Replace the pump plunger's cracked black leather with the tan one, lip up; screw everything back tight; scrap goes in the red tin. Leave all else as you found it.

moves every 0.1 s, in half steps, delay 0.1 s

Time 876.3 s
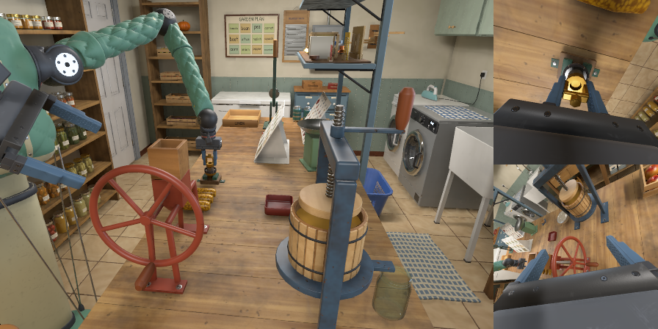C523 R438540362572559537513541410110e285537292 L453638582500600500400500498038e399484640

L496496500498388499500
L496496500498386499500
L496496500498386499500
L496496500498388499500
L494496498498388499500
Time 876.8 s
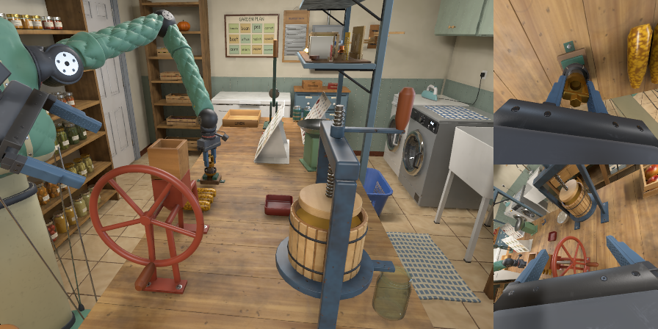C523 R438540362572559537513541410110e285537292 L453638582500600500451500413038e397485641

L494496498500390500500
L494496498500388500500
L494496498501388498500
L494498498500388500500
L494498498500388500500
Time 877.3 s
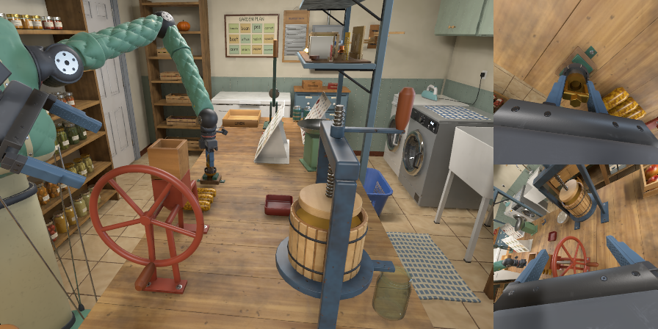C523 R438540362572559537513541410110e285537292 L453638582500600500558500419038e396486642

L494498498500388500500
L494498498500386500500
L494498498500394500500
L494498498500434500500
L495498497500474500500
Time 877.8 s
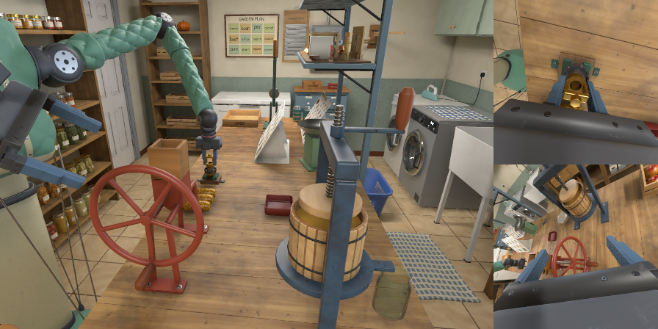C523 R438540362572559537513541410110e285537292 L453638582500600500600500493038e395487643

hold
hold
L495498497500502500511
hold
hold
hold
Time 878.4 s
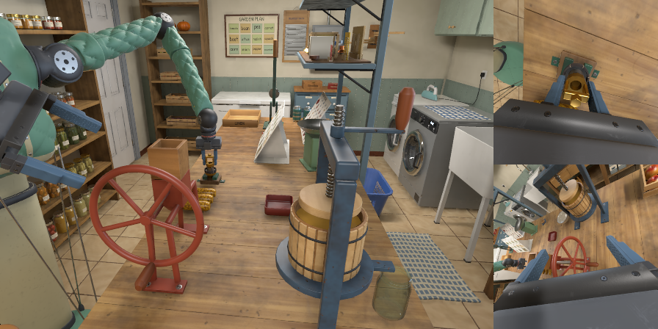C523 R438540362572559537513541410110e285537292 L453638582500600499600500498049e395487643

L497498501500508500500
L496498502500546500500
L497496501501588498500
L497496501501606498500
L497496501500612500500
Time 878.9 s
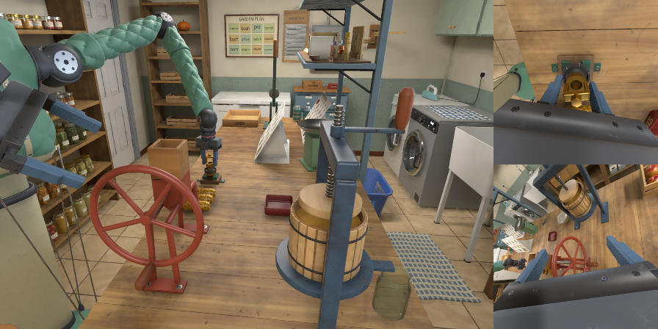C523 R438540362572559537513541410110e285537292 L453638582500600500590500456049e395487643

L498496499500614500500
L498496499500614500500
L497496498500612500500
L496496500500612500500
L497496501501612498500
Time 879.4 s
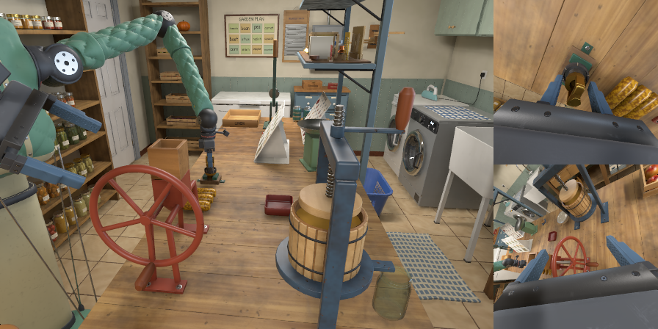C523 R438540362572559537513541410110e285537292 L453638582500600500508500400049e397486642

L497496501499614497500e504512500
L497498501500612500500
L497498501500614500500
L498496499500610500500
L497496498500614500500
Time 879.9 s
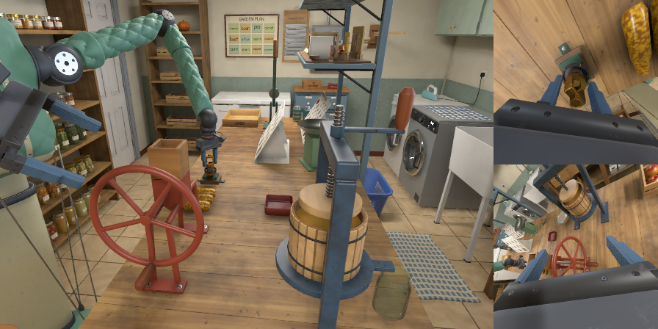C523 R438540362572559537513541410110e285537292 L453638582500600500413500451049e398485641

L496496500500614500500
L497496501500614500500
L497496501500612500500
L498496499500614500500
L497496501500610500500
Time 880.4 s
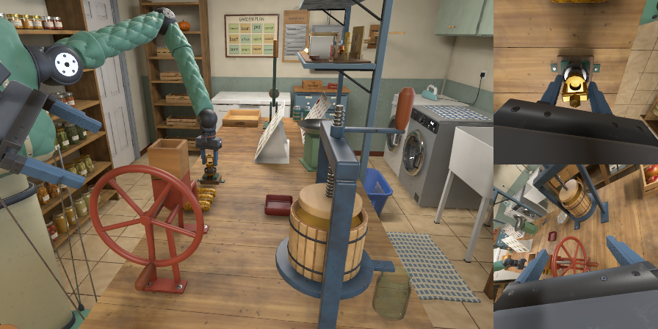C523 R438540362572559537513541410110e285537292 L453638582500600500414500552049e399483639

L496498500500610500500
L496498500500614500500
L498496499500612500500
L498496499500610500500
L496496500500606500500
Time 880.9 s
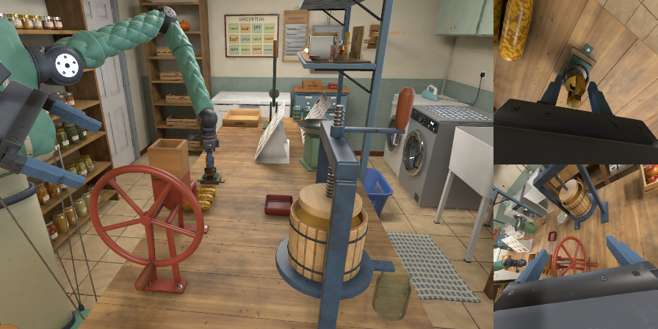C523 R438540362572559537513541410110e285537292 L453638582500600500500500600049e401481638

L496496500500578500500
L498494499501548498500
L498496499501524498500
hold
hold
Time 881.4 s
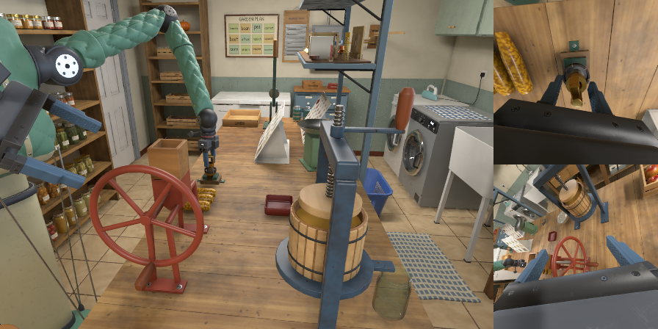C523 R438540362572559537513541410110e285537292 L453638582500600500541500591049e401480637

L497496501500498500460
L497496501500500500460
L496496500500500500460
L496496500498500499460
L497496498498500499490
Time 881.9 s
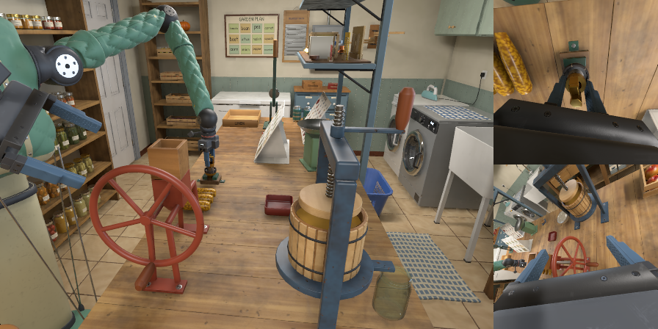C523 R438540362572559537513541410110e285537292 L453638582500600500541500591035e401480637

L497496498500500500490
L497496498500498500490
L497492498500486500500
L497488498500470500500
L497488498500438500500
L496488500500410500500
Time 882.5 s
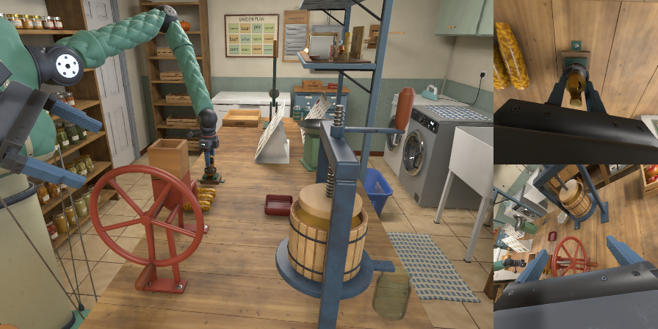C523 R438540362572559537513541410110e285537292 L453638582500600500525500597035e401480637

L496488500500396500500
L496488500500392500500
L497488498500394500500
L497488498498394499500
L496488500498394499500
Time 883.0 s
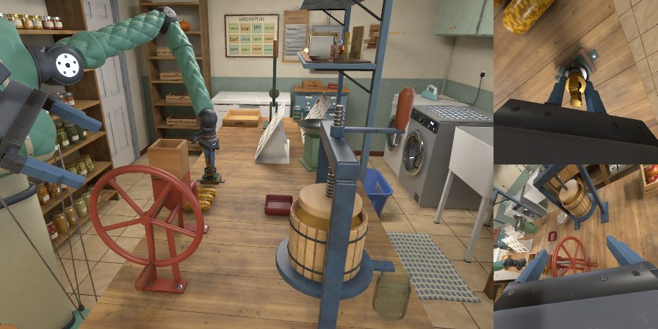C523 R438540362572559537513541410110e285537292 L453638582500600500428500569035e399482639

L496488500498392499500
L496488500498392499500
L496488500498394499500
L496488500498394499500
L496488500498394499500
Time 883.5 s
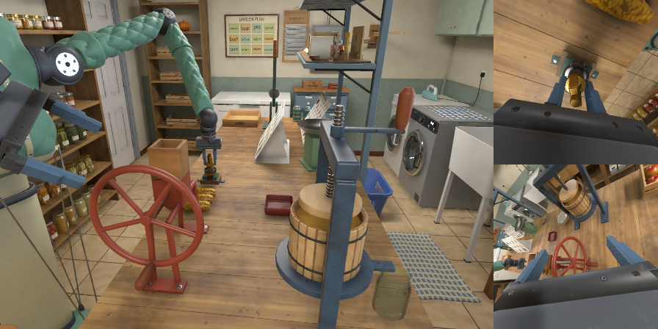C523 R438540362572559537513541410110e285537292 L453638582500600500401500487035e398483640

L496488500500394500500
L496488500500394500500
L496488500500390500500
L496490500500392500500
L496490500500394500500
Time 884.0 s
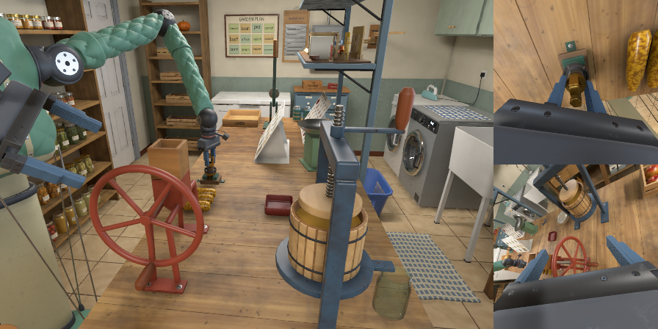C523 R438540362572559537513541410110e285537292 L453638582500600500457500410035e397484641

L494490498500394500500
L494490498500392500500
L494490498500394500500
L494490498500394500500
L494490498500394500500
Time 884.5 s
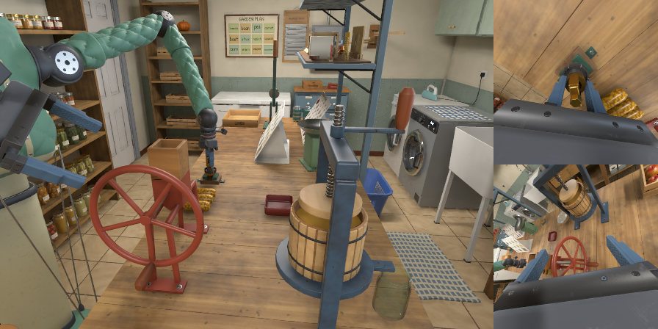C523 R438540362572559537513541410110e285537292 L453637582500600500559500420035e396486642

L494490498500394500500
L494490498500402500500
L494490498500438500500
L496494500500476500500
hold
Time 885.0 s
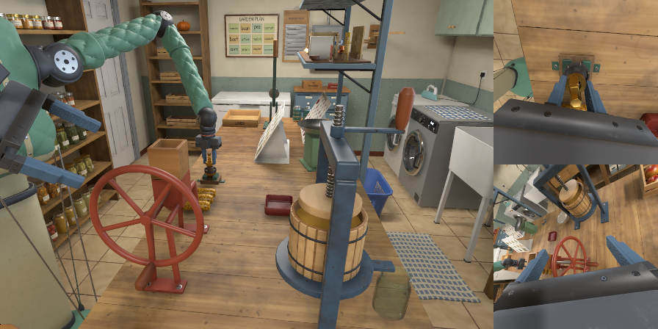C523 R438540362572559537513541410110e285537292 L453636582500600500597500474035e395486643

hold
L501484517500504500500
L501470539500508500500
L503474566500512500500
L504490583500516500500
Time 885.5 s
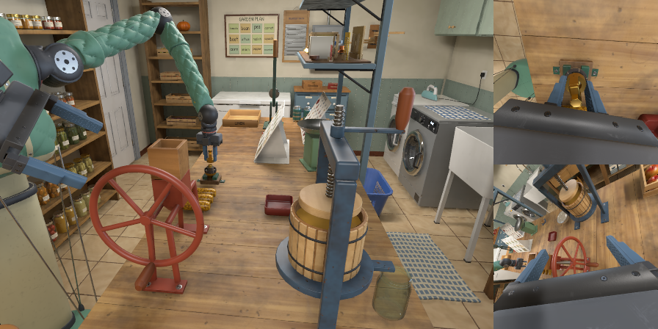C523 R438540362572559537513541410110e285537292 L454633590500600500595500470035e392480642

L507508590500520500500
L508526584500520500500
L505554551501518498500
L502578523501516498500
L498586503501514498500
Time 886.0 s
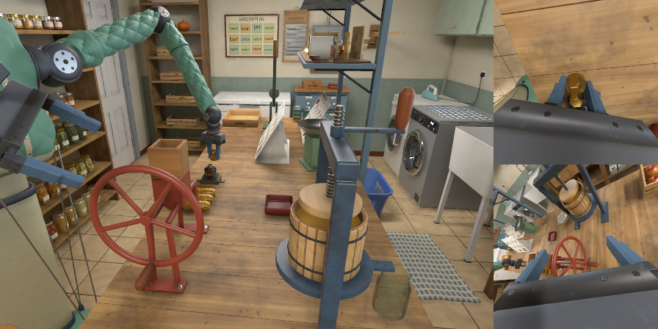C523 R438540362572559537513541410110e285537292 L456642607500600499589500455035e392481643

L497576498500510500500
L494552498
L494528498501502498500
L496508500
hold
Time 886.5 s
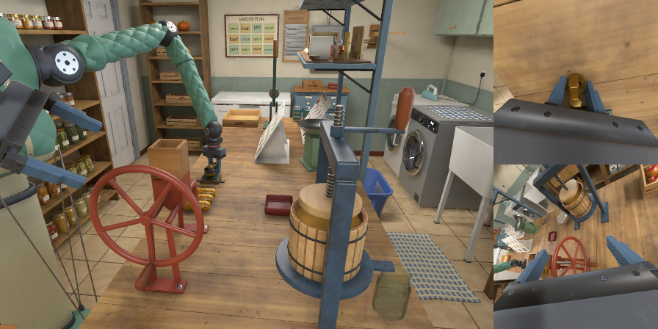C523 R438540362572559537513541410110e285537292 L456658607500600500586500450035e398495643

hold
hold
L498498499500500500521
hold
hold
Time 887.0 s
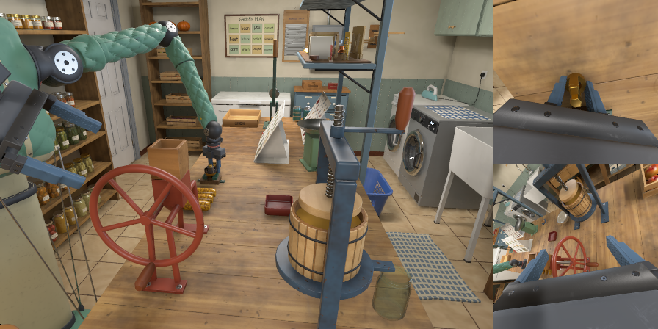C523 R438540362572559537513541410110e285537292 L456658607500600500586500450047e398496643

hold
L496488500
L497450501
L497410501504498498500e474442500
L499388502512496493500
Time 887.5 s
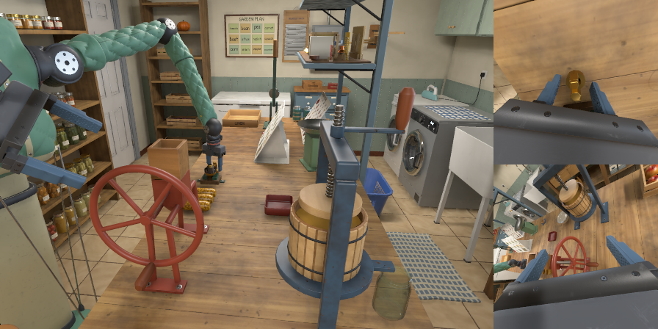C523 R438540362572559537513541410110e285537292 L456649607501600501587500450056e395488643

L497390501522496488494
L499410490529494485500
L498436473532492483500
L496466457534492484500
L496486447534492484500
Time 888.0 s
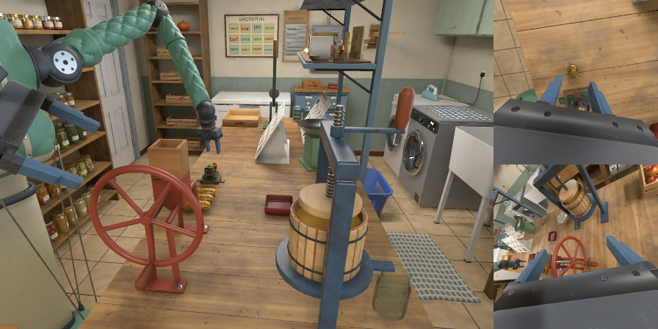C523 R438540361572559537513541410110e285537292 L455630603512597523589500455050e391475641

L493496444534492484500
L492498442535492482500
L492498442534492484500
L489506443533492486500
L491532459524494489500
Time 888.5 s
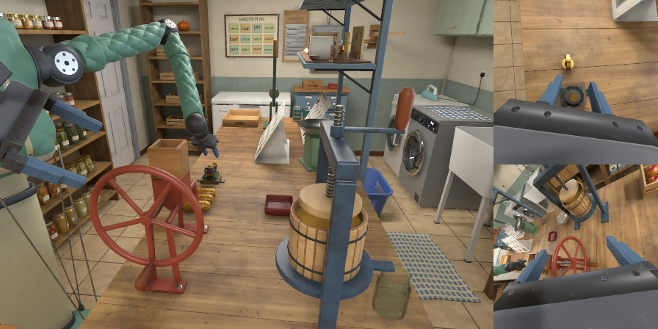C523 R438540362572559537513541410110e285537292 L455629589522582552592500461050e399494642

L493558474516498494500
L496556491
L495540497503500499500
L496518500
hold
